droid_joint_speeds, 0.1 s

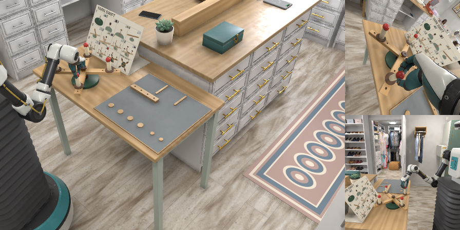R joints 14 8 118 25 -97 -19, 464 -205 961, 0 0 -100, 86 51 0, 20, tips 14 29 124, 24 64 125, 5 63 125, -10 43 56, -22 42 51. Torso joints 407. Base. Camera -651 -1319 2088, 65 32 -69, 45 -89 2

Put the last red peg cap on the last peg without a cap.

[0.01, 0.01, 0.01, 0.01, -0.02, 0.01, 0.94, -0.004, -0.090, 0.025, 0.007, 0.034, 0.012, 0.000, 0.037, 0.016, 0.000, 0.000, 0.000, 0.000, 0.000, 0.000, 0.000, 0.000, 0.000, 0.00]
